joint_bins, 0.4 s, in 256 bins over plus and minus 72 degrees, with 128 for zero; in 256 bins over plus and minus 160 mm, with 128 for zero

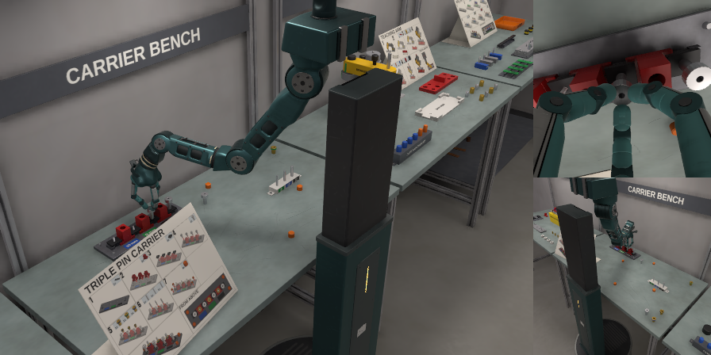R joints -28 29 72 17 -65 155, 525 267 87, -2 0 -100, -63 -78 1, 14, tips 0 -16 153, 13 8 152, -13 7 152. Torso joints 831. Base. Camera -883 1165 1174, 59 -62 -52, -73 -69 -1

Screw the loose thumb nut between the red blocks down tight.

135 145 95 165 94 38 25 128 128 128 127 128 128 128 128 128 128 128 128 128
